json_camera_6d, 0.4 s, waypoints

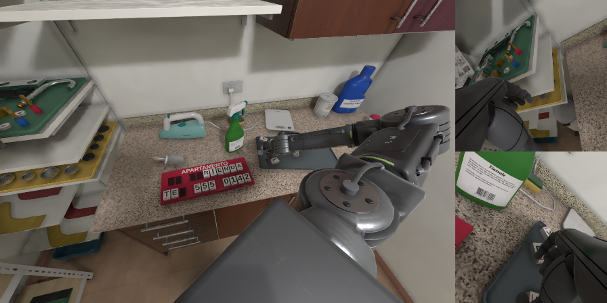R 183 22 737, 0 67 74, -4 -74 67, 32, tips 12 8 91, 13 70 92, 5 36 62, -8 34 56, -18 33 50. L -450 15 292, 0 67 74, 66 56 -50, 81, tips 13 10 103, 18 -89 104, 3 -90 105, -11 -90 102, -24 -88 86. Base. Head -41 48. Camera 1524, 0 -67 -75
{"right": {"position": [0.183, 0.022, 0.737], "rotation": [-0.999, 0.031, -0.032, -0.045, -0.743, 0.668], "gripper": 0.032, "thumb": [0.012, 0.008, 0.091], "index": [0.013, 0.070, 0.092], "middle": [0.005, 0.036, 0.062], "ring": [-0.008, 0.034, 0.056], "little": [-0.018, 0.033, 0.050]}, "left": {"position": [-0.450, 0.015, 0.292], "rotation": [0.751, -0.491, 0.441, 0.660, 0.558, -0.503], "gripper": 0.081, "thumb": [0.013, 0.010, 0.103], "index": [0.018, -0.089, 0.104], "middle": [0.003, -0.090, 0.105], "ring": [-0.011, -0.090, 0.102], "little": [-0.024, -0.088, 0.086]}, "base": [0.000, 0.000, 0.000], "head": [-0.719, 0.839]}

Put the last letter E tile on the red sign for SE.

{"right": {"position": [0.353, -0.001, 0.789], "rotation": [-0.989, -0.110, 0.102, 0.150, -0.735, 0.661], "gripper": 0.032, "thumb": [0.012, 0.008, 0.091], "index": [0.012, 0.070, 0.091], "middle": [0.005, 0.036, 0.062], "ring": [-0.008, 0.034, 0.056], "little": [-0.018, 0.033, 0.050]}, "left": {"position": [-0.450, 0.015, 0.292], "rotation": [0.751, -0.491, 0.441, 0.660, 0.559, -0.502], "gripper": 0.081, "thumb": [0.013, 0.010, 0.103], "index": [0.018, -0.089, 0.104], "middle": [0.003, -0.090, 0.105], "ring": [-0.011, -0.090, 0.102], "little": [-0.024, -0.088, 0.086]}, "base": [0.000, 0.000, 0.000], "head": [-0.717, 0.839]}
